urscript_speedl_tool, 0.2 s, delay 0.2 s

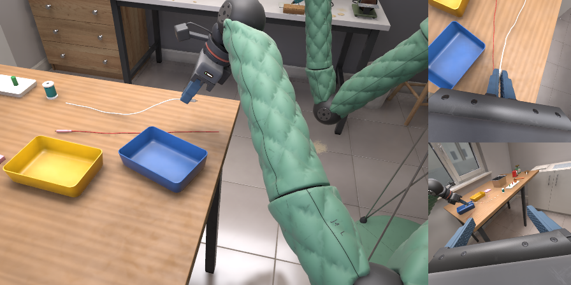R 160 280 1060, -85 19 -49, -49 4 87, 110. L -47 405 618, -50 86 7, 12 -2 99, 6. Camera 504, 2 66 75, 100 -3 0

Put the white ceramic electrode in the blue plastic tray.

speedl(in_tool([0.001, -0.002, 0.002, 0.00, 0.00, 0.00]), a=5) # right
rq_move(0) # right
speedl(in_tool([0.033, -0.168, -0.096, -0.10, -0.04, -0.15]), a=5) # left
rq_move(255) # left
